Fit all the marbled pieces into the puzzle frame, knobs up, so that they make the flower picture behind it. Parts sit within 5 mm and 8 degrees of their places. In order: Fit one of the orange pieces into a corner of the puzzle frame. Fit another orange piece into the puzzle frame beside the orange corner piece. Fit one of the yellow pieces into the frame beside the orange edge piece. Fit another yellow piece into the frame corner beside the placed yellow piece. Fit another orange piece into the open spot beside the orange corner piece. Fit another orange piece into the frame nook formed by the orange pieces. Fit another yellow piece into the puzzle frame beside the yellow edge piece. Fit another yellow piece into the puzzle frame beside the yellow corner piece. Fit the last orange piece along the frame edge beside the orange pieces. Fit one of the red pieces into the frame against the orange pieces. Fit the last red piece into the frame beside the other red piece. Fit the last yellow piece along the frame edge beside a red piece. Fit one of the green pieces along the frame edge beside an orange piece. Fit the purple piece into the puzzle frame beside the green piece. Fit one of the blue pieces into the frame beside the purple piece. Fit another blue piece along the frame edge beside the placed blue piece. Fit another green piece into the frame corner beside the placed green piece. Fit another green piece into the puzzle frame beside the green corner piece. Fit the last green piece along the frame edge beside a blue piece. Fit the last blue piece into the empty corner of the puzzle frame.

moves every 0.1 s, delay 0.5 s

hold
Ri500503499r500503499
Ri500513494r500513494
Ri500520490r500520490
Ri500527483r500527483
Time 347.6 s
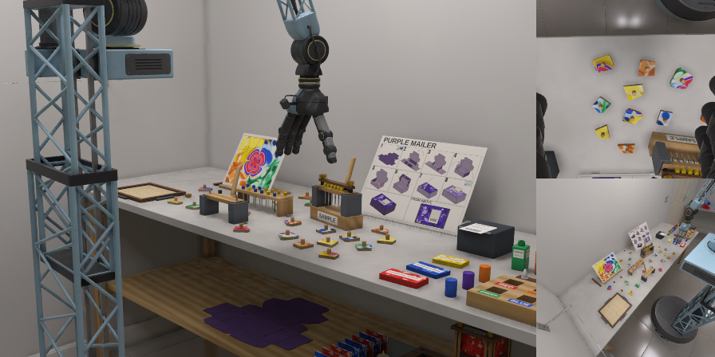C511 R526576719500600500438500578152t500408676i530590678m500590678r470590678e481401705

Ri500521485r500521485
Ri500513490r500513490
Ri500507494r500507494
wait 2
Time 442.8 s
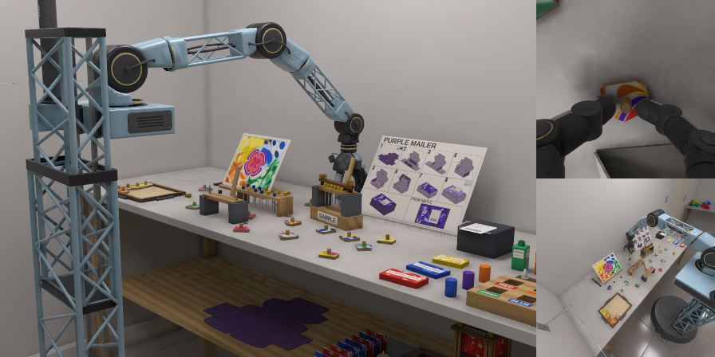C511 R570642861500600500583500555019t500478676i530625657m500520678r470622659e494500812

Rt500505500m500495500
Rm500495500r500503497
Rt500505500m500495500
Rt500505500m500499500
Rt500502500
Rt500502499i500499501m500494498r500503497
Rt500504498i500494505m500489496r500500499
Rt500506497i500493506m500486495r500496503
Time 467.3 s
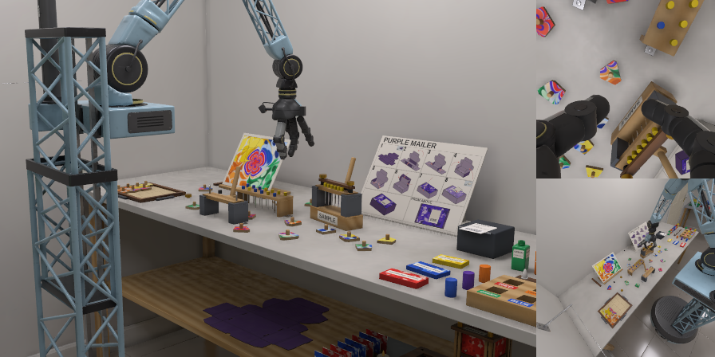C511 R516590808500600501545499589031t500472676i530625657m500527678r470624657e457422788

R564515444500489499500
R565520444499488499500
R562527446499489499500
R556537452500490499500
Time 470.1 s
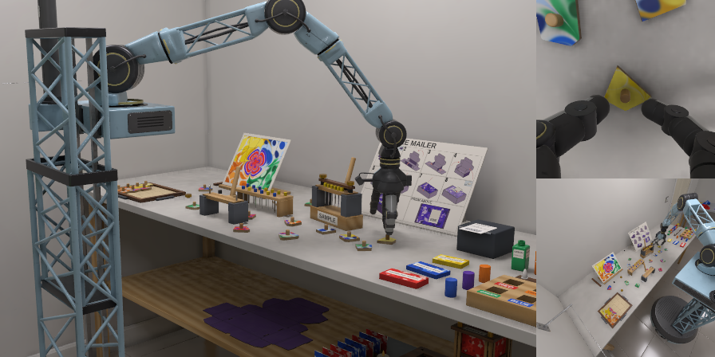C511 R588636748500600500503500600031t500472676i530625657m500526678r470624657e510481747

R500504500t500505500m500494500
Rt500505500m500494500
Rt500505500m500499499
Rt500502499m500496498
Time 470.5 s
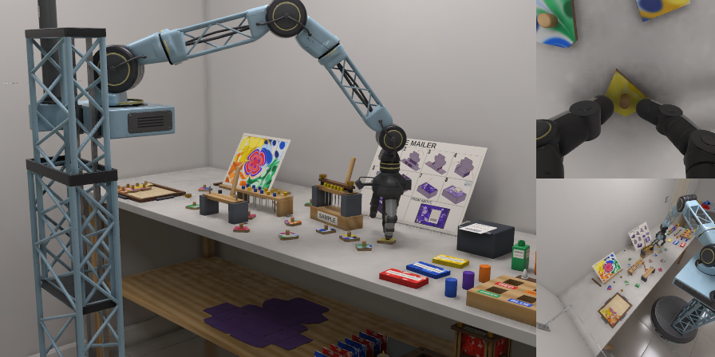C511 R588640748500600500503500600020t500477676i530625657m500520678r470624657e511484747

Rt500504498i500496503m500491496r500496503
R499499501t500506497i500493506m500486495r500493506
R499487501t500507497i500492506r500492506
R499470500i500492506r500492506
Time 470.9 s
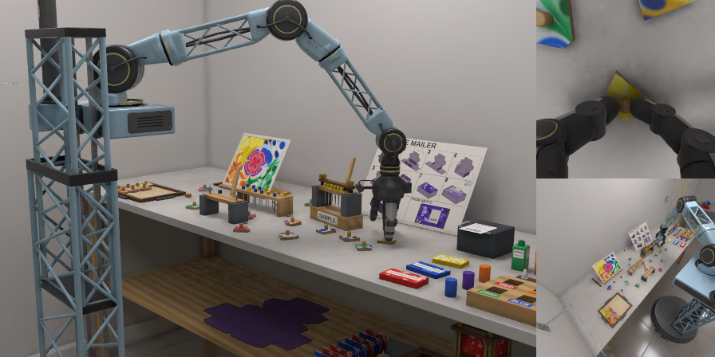C511 R588642748500600500503500600009t500482676i530625657m500514679r470624657e512486747

R498448502i500492506m500488495r500492506
R494434506500501500500i500492505r500492505
R484430516500504500500i500492505r500492505
R472434526500506501500i500492505r500492505
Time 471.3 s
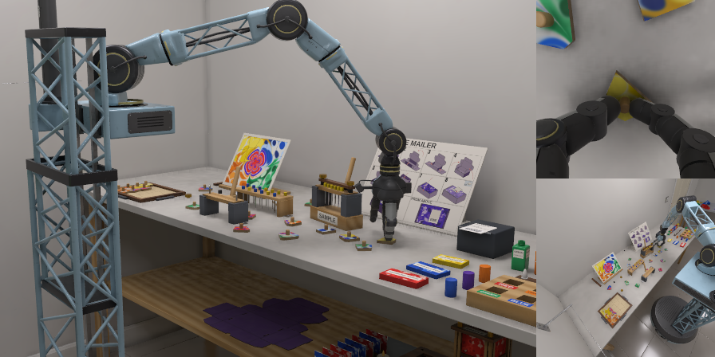C511 R588642748500600500503500600007t500483676i530620661m500513678r470620661e512485747

R463439535500508501500i500492505r500492505
R455444543500510501500i500492504r500492505e460443534
R449448549500512501500i500491504r500492504e456446537
R442459556500514501500
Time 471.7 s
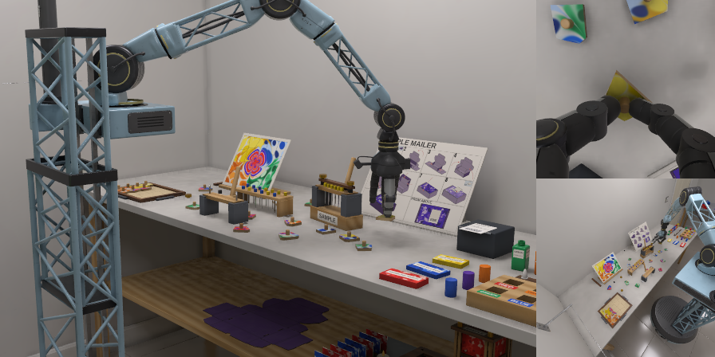C511 R586621750501600500504500600007t500483676i530609668m500513678r470609668e507471748

R435472561500515502500
R432486563500515502500
R434494563500515501500
R436499560500515501500
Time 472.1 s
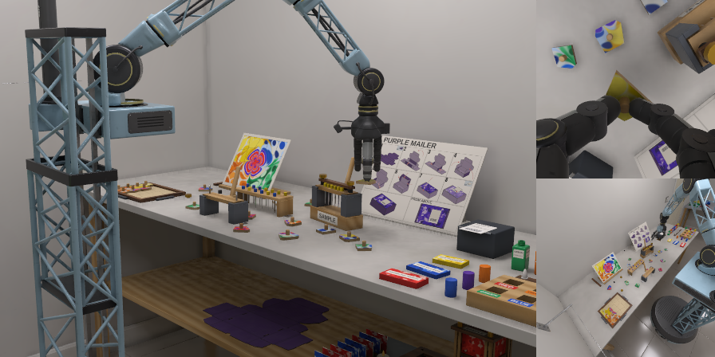C511 R570597764501600501516499599007t500483676i530600674m500513678r470600674e492446756

R439500558500514501500
R441501555500513501500e465490539
R443502554500513501500
R444504552500512502500
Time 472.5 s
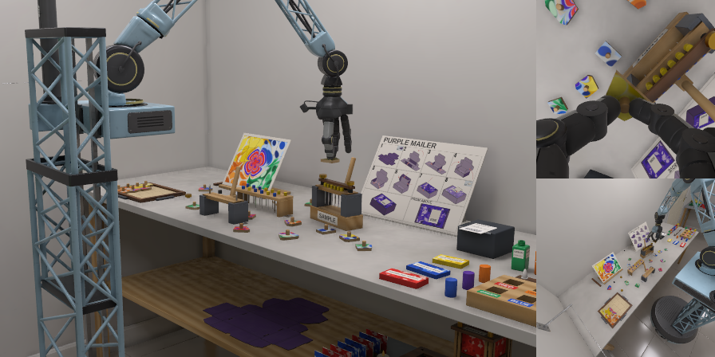C511 R545586788501600500536499593007t500483676i530595676m500513678r470596676e473429771

R446505551500512501500
R446506550500512501500
R445506551500512501500
R446507552501512501500
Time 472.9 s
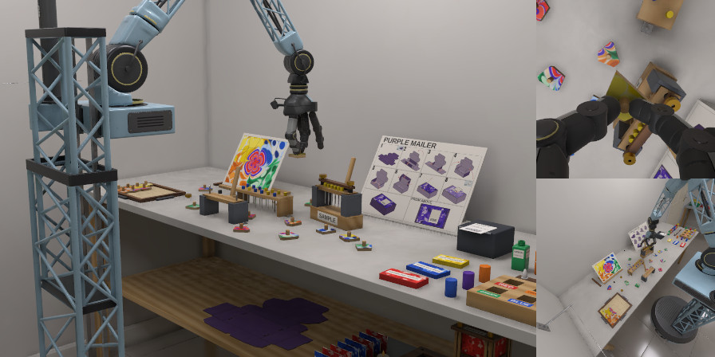C511 R520586811501600500554499584007t500483676i530595676m500513678r470596676e458422787

R446509550501512500500
R446510550500512500500
R445510551500512500500e459509535
R444511553501512501500
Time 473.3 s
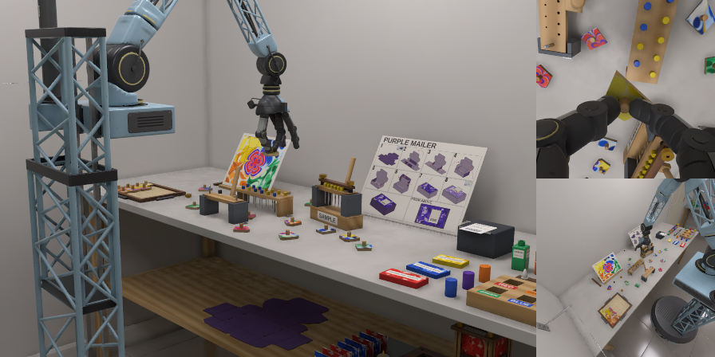C511 R497588831500600500568500573007t500483676i530595676m500513678r470596676e445421801

R443513552501513501500
R443513553500513500500
R442515554500513500500
R440516556501513500500
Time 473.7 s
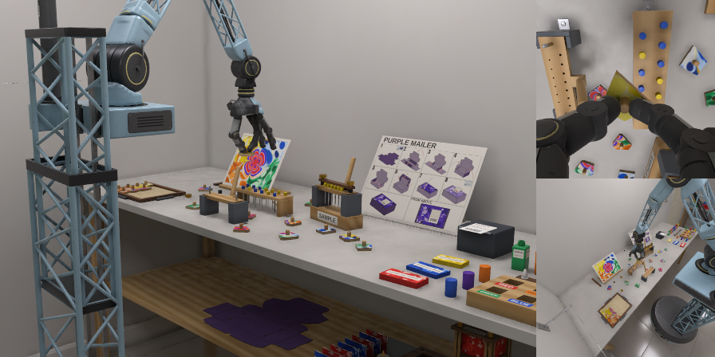C511 R475592851500600500580500560007t500483676i530595676m500513678r470596676e431423814

R438518557501514500500
R436519559501515500500e445531531
R431522564501515501500
R428525567501516500500
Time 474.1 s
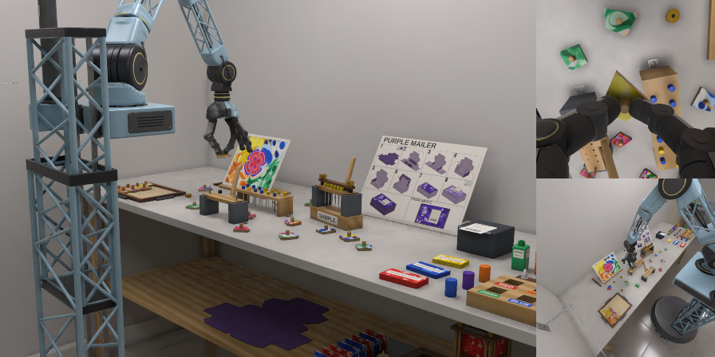C511 R452597873500600499589500545007t500483676i530595676m500513678r470596676e413428827

R427527567501516500500
R428529566501516500500
R431530564501516500500
R439532558501515500500e457559519
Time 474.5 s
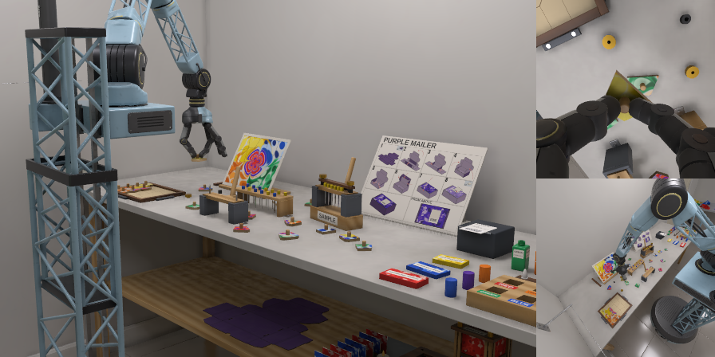C511 R427605896500600500597500525007t500483676i530595676m500513678r470596676e393439840

R452537545501511501500e469557517
R468541531501507501500e484551515
R485538516502504501500e495537511
R496529507502502500500e501523507
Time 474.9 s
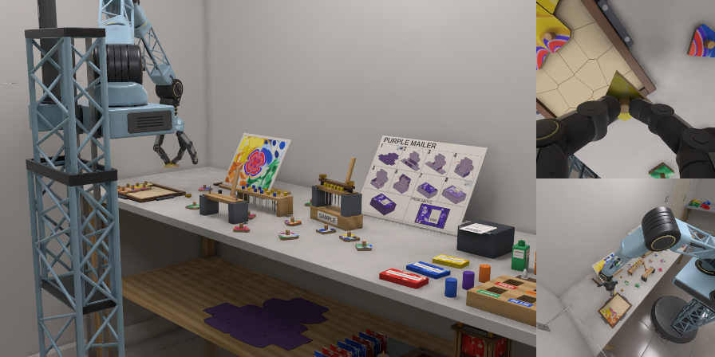C511 R397616923500600499600500503007t500483676i530595676m500513678r470596676e369458851

R501514501
R502504500
hold
hold
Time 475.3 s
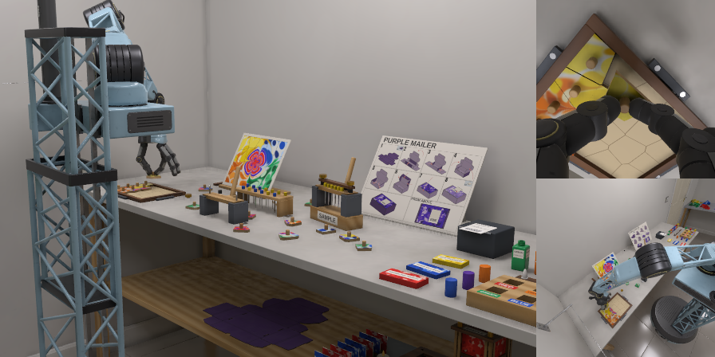C511 R378631940500600499599500488007t500483676i530595676m500513678r470596676e355481858

hold
hold
hold
R502499499
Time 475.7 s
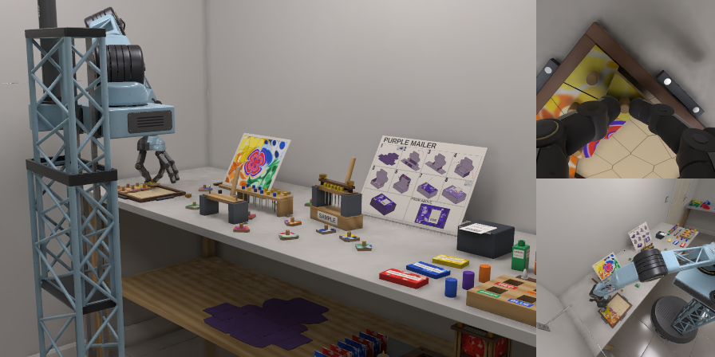C511 R378637941500600500599500487007t500483676i530595676m500513678r470596676e355488860

hold
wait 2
R500500500
R501501500499499500500
R502503500
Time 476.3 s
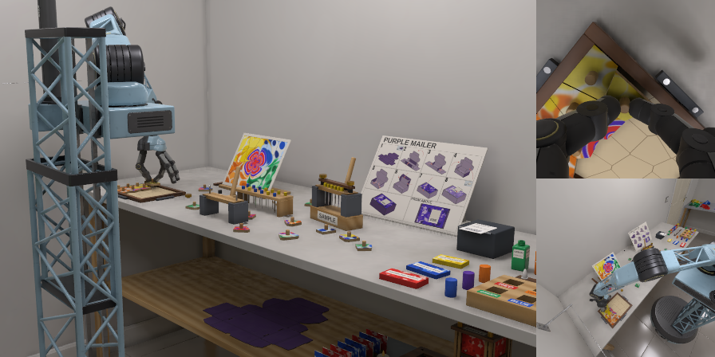C511 R378637940500600500599500487007t500483676i530595676m500513678r470596676e355487860

R502504501
R500505500
R499505500
R500505500
R500504501
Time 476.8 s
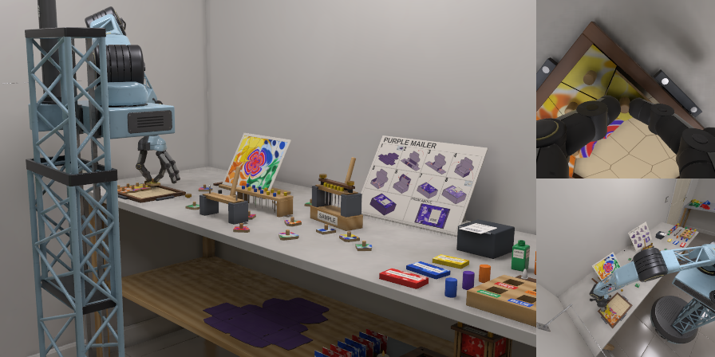C511 R378637940500600500599500488007t500483676i530595676m500513678r470596676e356488860

R500503501
R500502500
hold
hold
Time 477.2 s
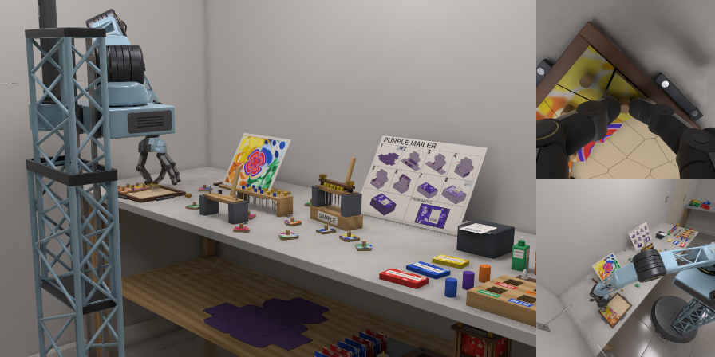C511 R379639940500600499599500488007t500483676i530595676m500513678r470596676e356489861

Rm500490496r500499501
R500501499t500503499m500495498r500499500
Rt500499500m500501500r500500499
R500500499r500501500
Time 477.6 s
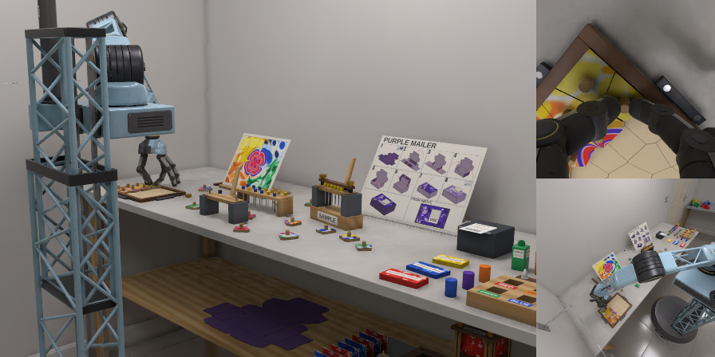C511 R379641941500600499599500488007t500483676i530595676m500513678r470596676e356491861

Rt500499500r500501500
R500498500t500499500m500501500
R500493500t500498500i500502499m500502500r500501499
R501486499t500494500i500507497m500507500r500507497
R504472496500497500500t500491500i500518490m500510500r500516491
R509462491500494500500t500491500i500520488m500510500r500516490
R518461481500489500500t500495500i500518488r500516489
R528467471500484500500i500511492r500514490
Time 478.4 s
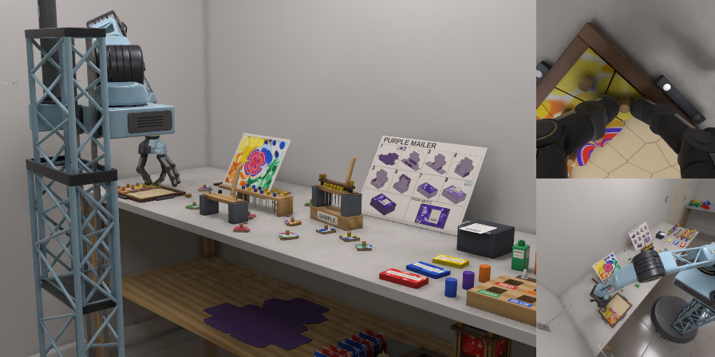C511 R379640941500600499599500488010t500481676i530595676m500515678r470596676e356490861

R538471462500478500500i500508494r500510492
R544473456499473500500i500505496
R548474452499471500500r500503498e538454483
R549476451499471500500
